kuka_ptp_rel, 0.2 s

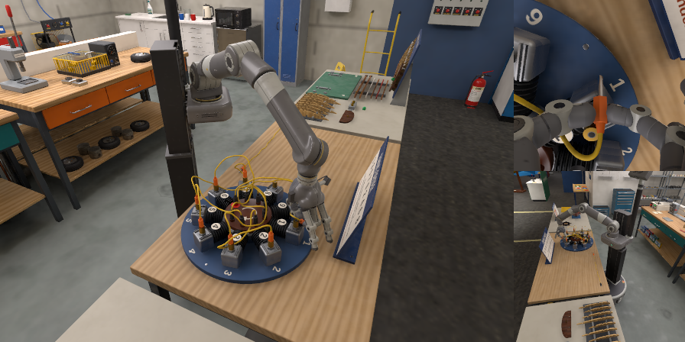R joints 70 63 6 62 -24 65 -14, 336 -653 930, 0 0 -100, 38 -93 0, 9, tips 0 -16 157, 30 99 174, 0 16 161, -30 99 174. Torso joints 867. Base. Camera 65 -1372 1644, 13 82 -56, 99 -16 0

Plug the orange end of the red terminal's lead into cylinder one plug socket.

PTP_REL {A1 -0.10, A2 -0.03, A3 -0.01, A4 -0.05, A5 -0.01, A6 0.10, A7 0.05}
GRIP(0.0)
SET_index({index_x 0.0, index_y -2.9, index_z 1.3})
SET_middle({middle_x 0.0, middle_y -1.0, middle_z -1.0})
SET_ring({ring_x 0.0, ring_y -2.7, ring_z 1.0})
